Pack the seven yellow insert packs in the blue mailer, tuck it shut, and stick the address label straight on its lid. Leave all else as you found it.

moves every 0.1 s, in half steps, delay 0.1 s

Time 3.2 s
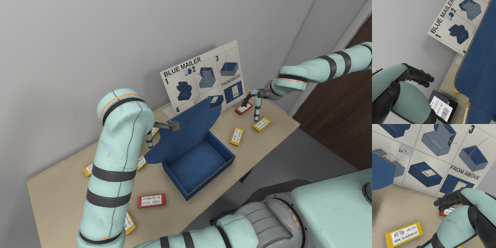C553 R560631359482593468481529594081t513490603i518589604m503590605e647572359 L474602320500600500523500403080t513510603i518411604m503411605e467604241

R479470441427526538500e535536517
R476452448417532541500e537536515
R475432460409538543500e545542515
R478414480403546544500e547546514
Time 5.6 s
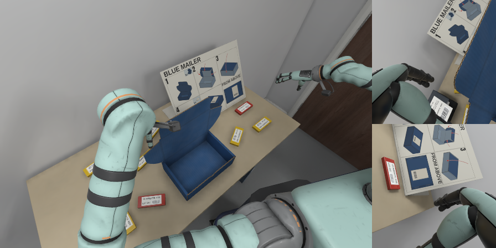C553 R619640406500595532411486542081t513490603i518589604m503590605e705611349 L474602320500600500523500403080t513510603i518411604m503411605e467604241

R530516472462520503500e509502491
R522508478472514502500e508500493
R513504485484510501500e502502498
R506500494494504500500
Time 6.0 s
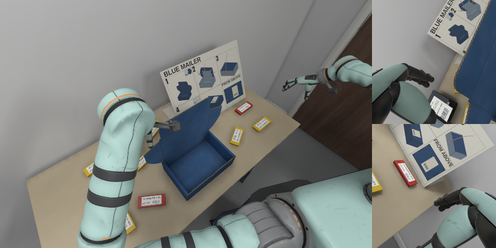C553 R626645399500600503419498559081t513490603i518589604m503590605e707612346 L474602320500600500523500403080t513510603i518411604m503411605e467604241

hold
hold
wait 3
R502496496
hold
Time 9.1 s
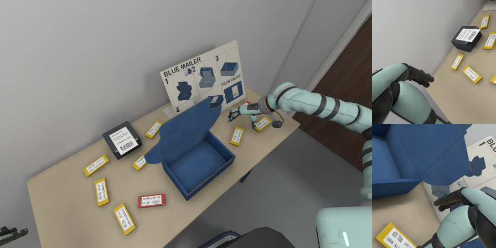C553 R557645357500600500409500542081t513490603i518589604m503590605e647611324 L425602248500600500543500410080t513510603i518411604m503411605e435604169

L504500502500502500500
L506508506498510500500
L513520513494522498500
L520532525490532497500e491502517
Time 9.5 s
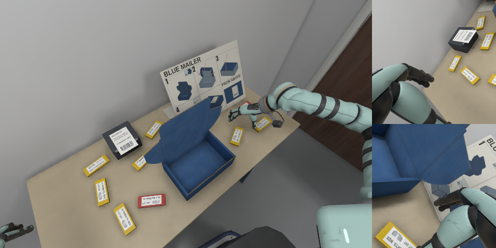C553 R557645357500600500409500542081t513490603i518589604m503590605e647611324 L426604249500600499538499407080t513510603i518411604m503411605e435604170

L527544534490544497500e488506525
L533552540490554497500e488502527
L537558541492560497500e488502527
L541562541494562496500e487502533
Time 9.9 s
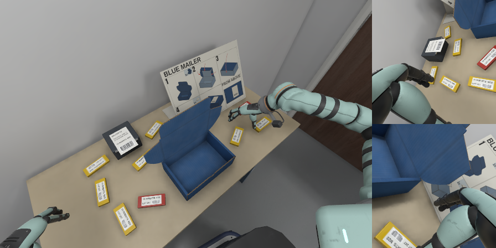C553 R557645358500600500409500542081t513490603i518589604m503590605e647611324 L432615257500599489503490401080t513510603i518411604m503410605e433605174

L541564539498564494500e487502535
L541564537501564492500e488500531
L539562531506560494500e490500529
L534558527510554493500e492496527
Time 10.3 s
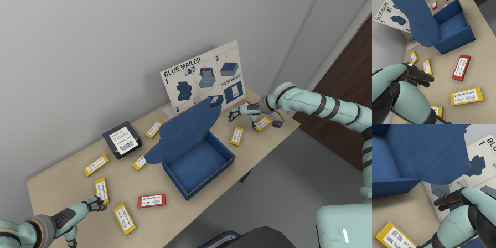C553 R557645358500600500409500542081t513490603i518589604m503590605e647611324 L440630266498599488456488411080t513510603i518411604m503410605e430604181

L530552522511548493500e494494523
L525546516512540495500e495494516
L519538513512530497500e495498518
L515528509510522497500e497498510
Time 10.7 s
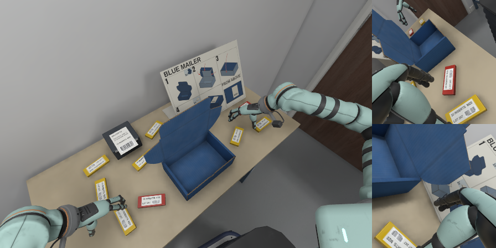C553 R557645358500600500409500542081t513490603i518589604m503590605e647611324 L446641271499600495428496430080t513510603i518411604m503410605e429603186

L510520503508516497500e497500512
L506510502504510500500e498500504
L502502500502504500500
hold
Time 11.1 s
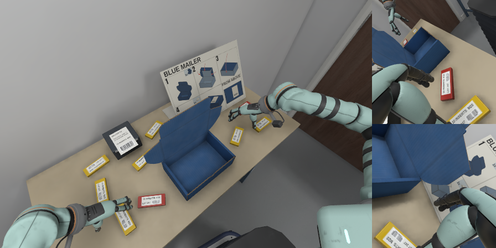C553 R557646357500600500409500542081t513490603i518589604m503590605e647611324 L448646273500600500421500438080t513510603i518411604m503410605e428602188

hold
L502496496
R502500498t500502501i500498501m500498500
R502516498t500505501i500495501m500495500
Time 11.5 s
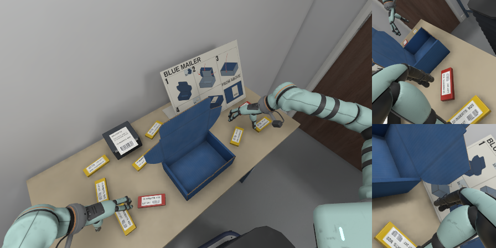C553 R557645358500600500409500542081t513490603i518589604m503590605e647612324 L448646273500600500421500438080t513510603i518411604m503410605e429602188

R504538500m500495500
R506564502t500505500i500494500m500495500
R506582502t500506500i500495500m500495500
R504580502t500506500i500495500m500495500
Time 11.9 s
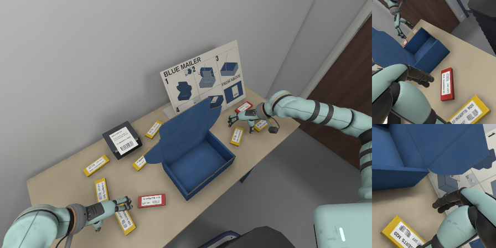C553 R558657358500600500409500542075t513496604i518582605m503584605e648616324 L448646273500600500421500438080t513510603i518411604m503410605e429602188

R504566500t500506500i500495500m500495500
R504550498t500506500i500495500m500495500
R502534498t500506500i500495500m500495500
R502516498t500506500i500495500m500495500
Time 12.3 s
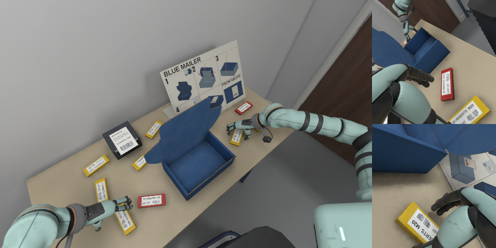C553 R558671358500600500409500542061t513503604i518576605m504578605e648624323 L448646273500600500421500438080t513510603i518411604m503410605e429602188

R502504498t500506500i500495500m500495500
Rt500505500i500495500m500495500
Rt500505500i500495500m500495500
R500496500t500505500i500495500m500495500
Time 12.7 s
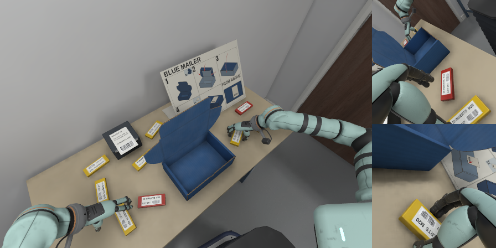C553 R558672358500600500409500542049t513509604i518570605m504572605e648625322 L448646273500600500421500438080t513510603i518411604m503410605e429602188

Ri500495500m500495500
Rt500504500i500495500m500495500
Rt500503500i500495500m500495500
Rt500504500i501500500m500495500
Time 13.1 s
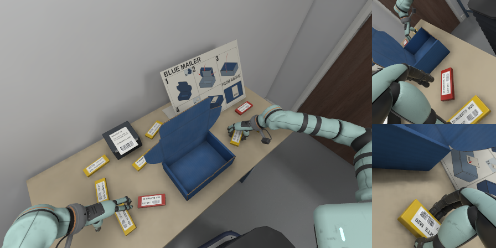C553 R558672358500600500409500542039t513514604i518565605m504566605e648625323 L448646273500600500421500438080t513510603i518411604m503410605e429602188

Rt500499500i500501500m500495500
Rt500503500i500498500m500499500
Rt500509499i499493499m500498499
Rt501516497i500489498m500496498
Rt501517497i500489498
Rt501517497i500489498m500494499
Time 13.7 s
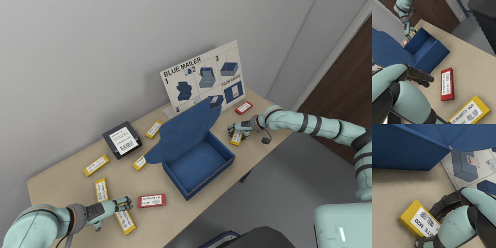C553 R558672358500600500409500542035t513515604i518563605m504563605e648625323 L448646273500600500421500438080t513510603i518411604m503410605e429602188

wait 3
R502472498500498500500
R498444494500496500500
R480424479500484500500
R463414465500468500500
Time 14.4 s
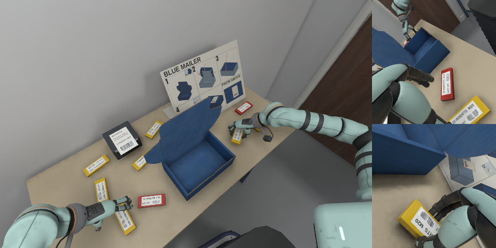C553 R558667358500600500408500540035t513515605i518562605m504563605e648622323 L448646273500600500421500438080t513510603i518411604m503410605e429602188

R448418452500454500500
R439430445500446500500
R435446443500444500500 L502498498
R435458441498444500500
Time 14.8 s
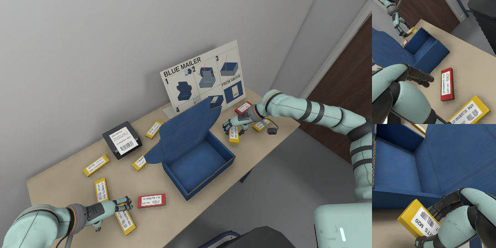C553 R547650348500600501400500509035t513515605i518562605m504563605e640617328 L448646273500600500421500438080t513510603i518411604m503410605e429602188

R435472439498444500500
R437484441500444500500
R437500441500444502500
R439520445500448502500
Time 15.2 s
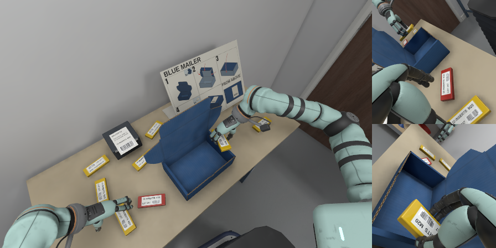C553 R532644336501600500406501467035t513515605i518562605m504563605e623618334 L448646273500600500421500438080t513510603i518411604m503410605e429602188

R457556459500460500500
R476588474500476500500
R491596487500490502500
R502584496
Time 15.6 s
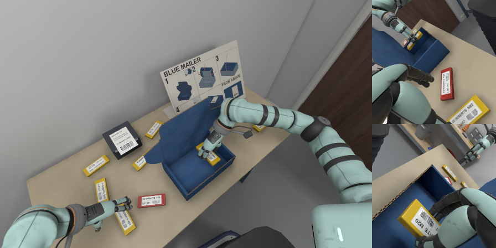C553 R522657327501600500420501439035t513515605i518562605m504563605e609627334 L447646273500600500421500438080t513510603i518411604m503410605e429602188

R504558500
R504530498
R502510498500500500500
hold
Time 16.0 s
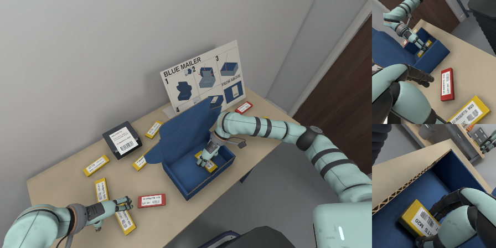C553 R522671326500600500421500439035t513515605i518562605m504563605e610636332 L448646273500600500421500438080t513510603i518411604m503410605e429602188

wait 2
Rt501509499i500494499m500497499
Rt501500500i500499500m500499500
R502494498t500499500i500501500m500501500
R502490498t500499500i500502500m500502500
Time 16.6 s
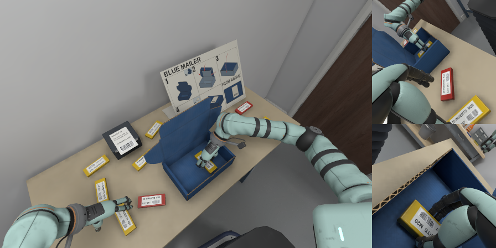C553 R521671326500600500421500439036t513514605i518563605m504563605e610636332 L448646273500600500421500438080t513510603i518411604m503410605e429602188

R502470500t500499500i500503500m500503500
R504444500t500498500i500503500m500503500
R504414500t500492500i500508500m500508500
R508394503500504500500t500488500i500513500m500512500
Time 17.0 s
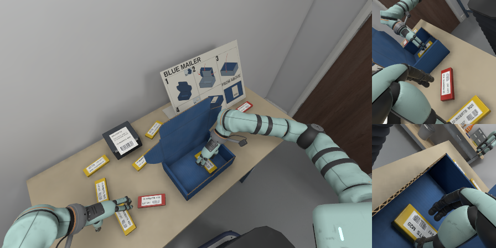C553 R521665326500600500421500439041t513512605i518566605m504566606e609632333 L448646273500600500421500438080t513510603i518411604m503410605e429602188

R529404518500522500500t500488500i500512500m500512500
R555428536500540500500
R572460547500552500500
R576486550498556500500
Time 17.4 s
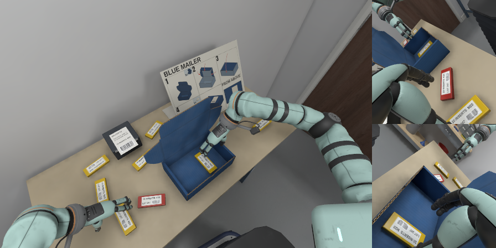C553 R527645331500600501412500452066t513500605i518579606m503579606e617619335 L447646273500600500421500438080t513510603i518411604m503410605e429602188

R576496552498558500500
R578500554500558500500
R581504556500556500500
R585510558500556500500
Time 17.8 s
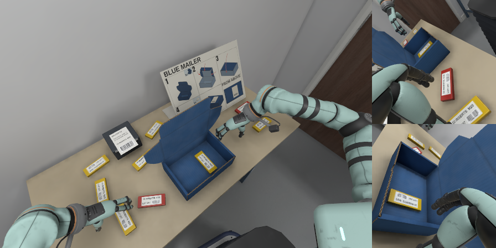C553 R544644342499600500400499495068t513499605i518579605m503580606e637614330 L448646273500600500421500438080t513510603i518411604m503410605e429602188

R589516563500558498500
R593522565500556498500
R596526567502552500500
R596530567502552500500
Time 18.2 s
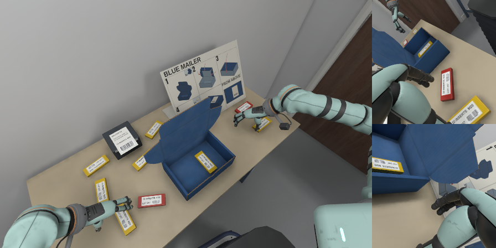C553 R564648356500600499408500538069t513499605i518579605m503580606e653609320 L448646273500600500421500438080t513510603i518411604m503410605e429602188

R593530565500550498500
R587528561500546498500
R570522549502536500500
R549514532502526500500
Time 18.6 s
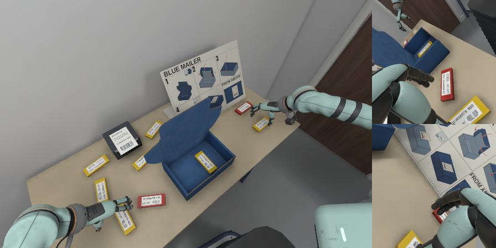C553 R584655371500600499428500570069t513499605i518579605m503580606e661606313 L448646273500600500421500438080t513510603i518411604m503410605e428602188

R523506516500514498500
R506500504
hold
hold
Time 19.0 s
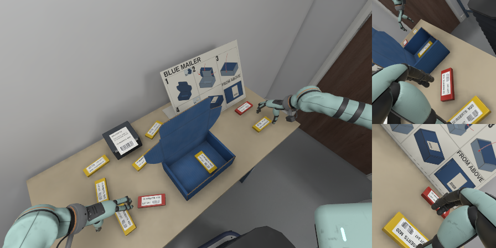C553 R591657376500600499437500578069t513499605i518579605m503580606e662605312 L448646273500600500421500438080t513510603i518411604m503410605e428602188

hold
hold
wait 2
R500518498t500504500i500496500m500496500
R500538498
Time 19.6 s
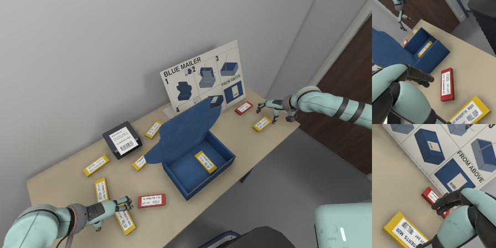C553 R590657376500600500437500578069t513499605i518579605m503580606e662605312 L448646273500600500421500438080t513510603i518411604m503410605e428602188

R500548498i500496500m500495500
R500552498t500503500i500495500m500495500
R502544498t500503500m500495500
R502530496i500495500m500495500
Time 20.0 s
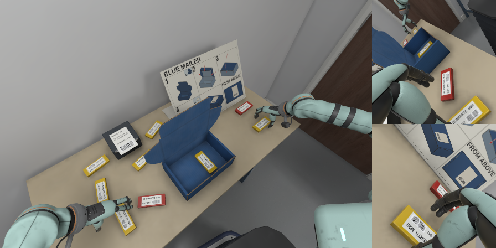C553 R590668376500600500437500578059t513503605i518574605m504574606e662610313 L448646273500600500421500438080t513510603i518411604m503410605e428602188

R500514498t500503500i500495500m500495500
R500502498t500503500i500495500m500495500
Rt500503500i500495500m500495500
Rt500503500i500495500m500495500
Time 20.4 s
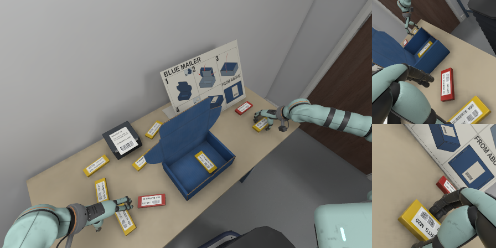C553 R590672376500600500437500578050t513506605i518568605m504568606e661613313 L448646273500600500421500438080t513510603i518411604m503410605e429602188

Rt500504500i500495500m500494500
Ri500495500m500494500
Rt500504500i500494500m500494500
Rt500504500i500494500m500494500
